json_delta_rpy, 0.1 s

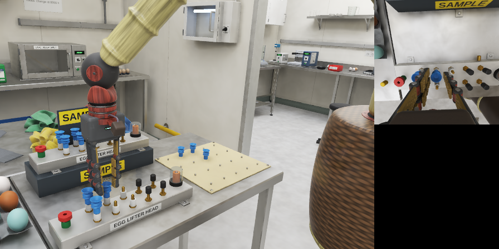R 470 550 949, -1 0 -100, 7 -100 0, 35. Base. Camera -159 793 1319, 75 -59 -31, -60 -80 5

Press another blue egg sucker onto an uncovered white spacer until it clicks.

{"arm": {"position": {"x": 3.1, "y": -5.8, "z": 7.0}}}
